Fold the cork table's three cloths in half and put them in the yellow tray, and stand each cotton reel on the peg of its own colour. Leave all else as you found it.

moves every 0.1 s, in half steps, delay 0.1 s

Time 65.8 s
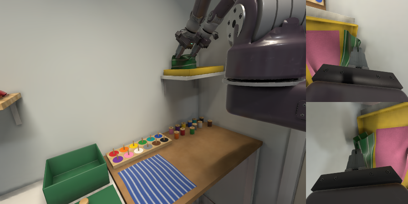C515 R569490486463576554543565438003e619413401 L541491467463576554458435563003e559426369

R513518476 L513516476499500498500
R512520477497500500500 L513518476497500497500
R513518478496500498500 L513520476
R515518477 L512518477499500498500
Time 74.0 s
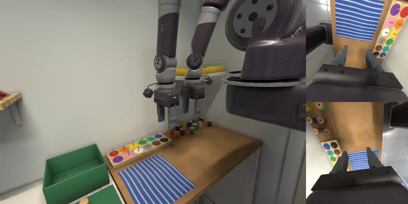C515 R543558396498600505554505416056e575437386 L512558377498600505446495584056e528433358

R438560455496500501500 L441560458
R440560457494500500500 L441560458496500501500
R442562457 L444560459496502501500
R446566462496500501500 L448566463497500500500
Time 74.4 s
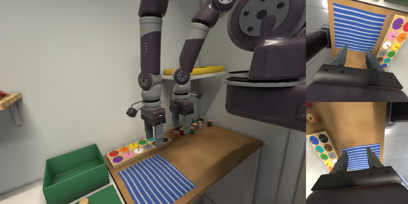C515 R530572387500600502554502416056e565452381 L499572368500600501446499584056e514445356

R450570463 L453570469
R456574469 L461574473498500501500
R461578473 L466576476
R466576476 L470574481
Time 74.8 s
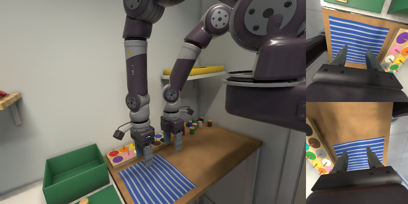C515 R520587380501600501554500416056e558470377 L490587361501600500446501584056e502460353

R472568479 L474568485
R479552484 L480552488
R485536489 L486536493
R495518494498500501500 L495518497
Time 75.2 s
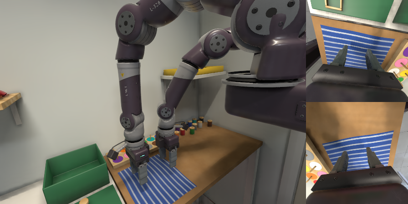C515 R514601376501600501554500416056e556487374 L484601358501600500446500584056e496474351

R499504498
R500498500
hold
hold
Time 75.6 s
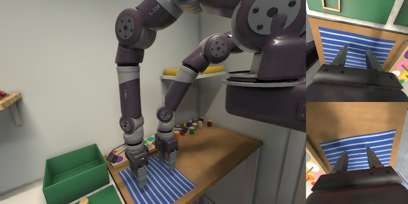C515 R513603375500600500554500416056e557491374 L484603357500600500446500584056e496477351

hold
R503498500
R504498502 L504496502
hold
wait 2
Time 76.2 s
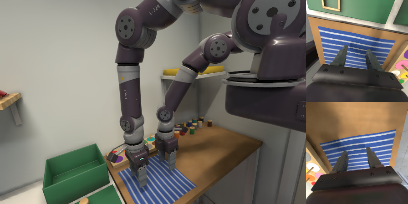C515 R514603376500600500554500416056e557491374 L484602358500600500446500584056e496476351

R502504499 L503506500
R502512499 L501512502
R501520502 L501518502
R504524502 L500524500
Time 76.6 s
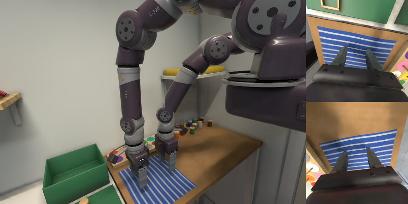C515 R513604376500600500554500416056e557492374 L484604358500600500446500584056e496478351

R501526502 L502526499
R500524500 L503524500
R502518499 L503518500
R503512500 L501512502
